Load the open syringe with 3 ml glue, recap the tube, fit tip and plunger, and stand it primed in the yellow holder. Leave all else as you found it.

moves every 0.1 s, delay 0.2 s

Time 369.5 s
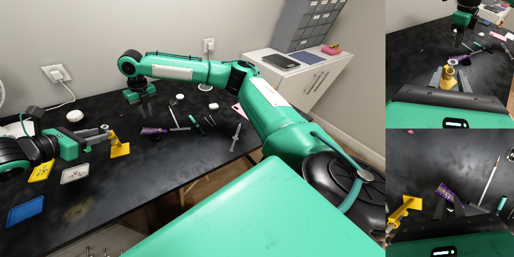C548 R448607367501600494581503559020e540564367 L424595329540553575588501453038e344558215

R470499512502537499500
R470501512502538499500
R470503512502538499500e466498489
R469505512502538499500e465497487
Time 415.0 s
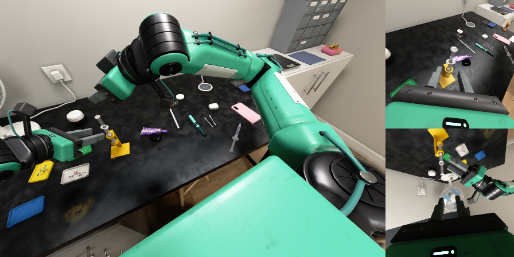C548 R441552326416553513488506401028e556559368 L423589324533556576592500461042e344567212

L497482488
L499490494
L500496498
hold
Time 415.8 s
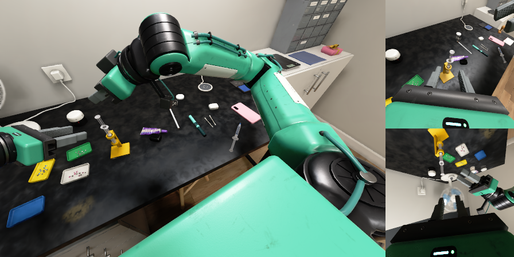C548 R441552326416553513488506401028e556559368 L419579317533556576592500461045e343561203

L501499500
hold
hold
hold
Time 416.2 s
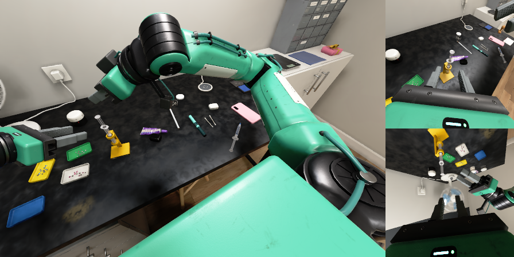C548 R441552326416553513488506401028e556559368 L419579317533556576592500461045e343561204

done
